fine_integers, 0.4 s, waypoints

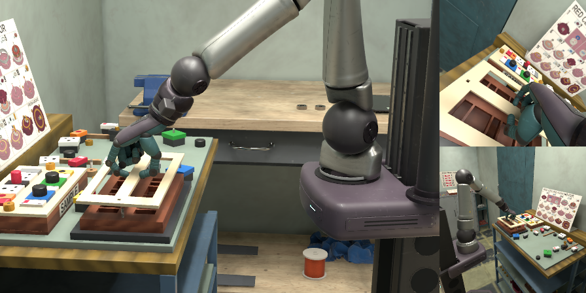R 517 66 82, 0 0 -100, 97 -23 -1, 10, tips 18 29 107, 18 64 108, 6 45 63, -10 43 56, -22 41 51. Base. Camera 509 1387 547, -12 -95 -29, -99 12 0
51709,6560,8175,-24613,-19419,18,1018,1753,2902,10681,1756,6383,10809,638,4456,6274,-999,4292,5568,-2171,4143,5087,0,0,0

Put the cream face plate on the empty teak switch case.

51687,7003,7907,-24354,-19720,21,0,1731,3401,10454,1879,5743,10514,639,4458,6265,-1015,4276,5561,-2101,4060,5161,-9,-8,0
